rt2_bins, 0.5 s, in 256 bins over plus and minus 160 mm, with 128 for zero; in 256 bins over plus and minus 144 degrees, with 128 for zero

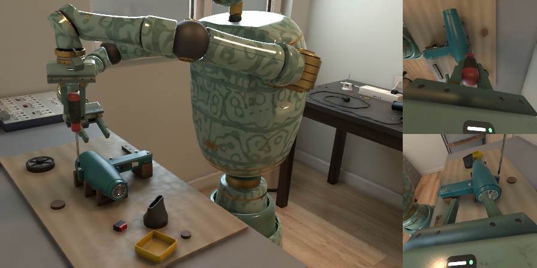R 473 -158 120, 0 91 -42, 100 1 1, 56. L 570 -53 250, 0 0 -100, 91 -41 0, 29. Base. Camera 926 902 586, -58 -72 -37, -79 61 4

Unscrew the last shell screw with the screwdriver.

0 128 128 128 128 128 128 126 128 129 128 128 128 75 252 128 128 128
